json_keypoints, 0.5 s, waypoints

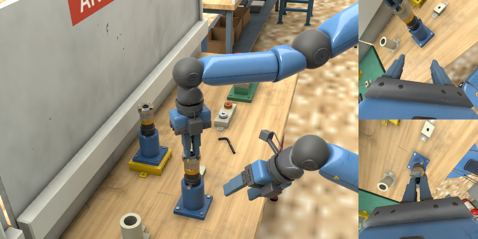R 675 46 200, 0 0 -100, -90 -44 0, 13. L 546 140 151, 63 -24 -74, -76 -41 -51, 68. Camera 563 914 849, 13 -83 -53, -99 -13 -5
{"right": {"points": [675.5, 46.0, 320.2, 690.3, 53.6, 200.1, 660.3, 38.9, 200.2]}, "left": {"points": [471.1, 168.3, 239.7, 512.8, 121.4, 128.3, 579.5, 157.6, 172.9]}}

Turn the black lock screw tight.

{"right": {"points": [675.7, 46.0, 319.6, 683.6, 39.7, 199.6, 668.0, 52.9, 199.6]}, "left": {"points": [471.2, 168.1, 239.7, 513.0, 121.3, 128.3, 579.7, 157.5, 172.8]}}
